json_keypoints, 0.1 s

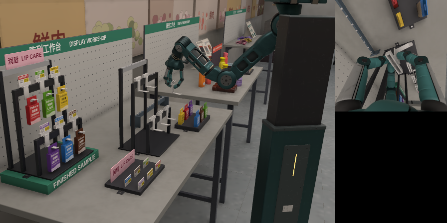R 359 437 252, 11 13 -99, -99 -7 -12, 12, tips 0 -10 148, 20 12 153, -8 5 148. Base. Camera -1390 772 700, 93 -17 -32, -17 -98 3
{"arm": {"points": [346.4, 421.7, 370.7, 375.3, 438.5, 254.3, 343.3, 436.1, 250.5], "thumb": [0.0, -10.3, 148.1], "index": [20.5, 11.8, 152.9], "middle": [-8.1, 4.7, 147.7]}, "base": [0.0, 0.0, 0.000]}

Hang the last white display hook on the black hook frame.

{"arm": {"points": [337.8, 426.8, 386.6, 360.5, 443.3, 269.5, 340.7, 441.7, 267.1], "thumb": [0.0, -9.5, 147.7], "index": [5.4, 2.8, 145.8], "middle": [-4.7, 2.4, 146.2]}, "base": [0.1, 0.0, -0.001]}
